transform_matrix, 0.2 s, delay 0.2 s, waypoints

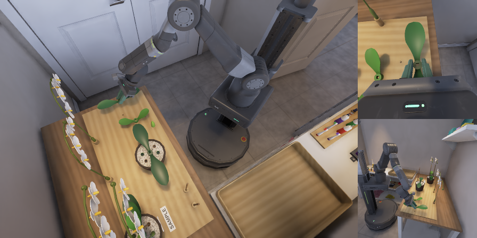R 482 -509 66, 60 -23 -76, -36 -93 0, 23. Base. Camera 708 57 874, -37 -26 -89, -62 79 2
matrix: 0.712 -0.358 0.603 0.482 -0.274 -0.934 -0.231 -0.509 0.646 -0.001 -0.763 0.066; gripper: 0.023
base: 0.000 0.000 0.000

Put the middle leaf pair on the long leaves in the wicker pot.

matrix: 0.754 -0.122 0.646 0.513 -0.094 -0.992 -0.078 -0.434 0.651 -0.002 -0.759 0.126; gripper: 0.000
